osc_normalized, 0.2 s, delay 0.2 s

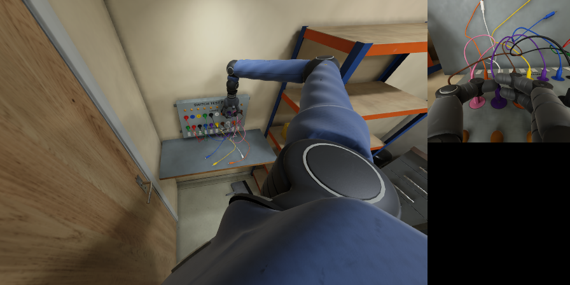R 671 -785 253, 4 -8 -100, 65 76 -4, 0, tips 0 -14 159, 15 2 160, -15 13 161. Base. Head -44 46. Camera 113 -68 917, 49 -48 -73, -70 -72 0

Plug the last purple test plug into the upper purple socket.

[0.004, -0.004, 0.000, 0.000, 0.000, 0.000, 1.00, 0.000, 0.023, -0.014, 0.000, -0.015, -0.013, 0.000, -0.017, -0.013, 0.000, 0.000, 0.000, 0.000, 0.000]
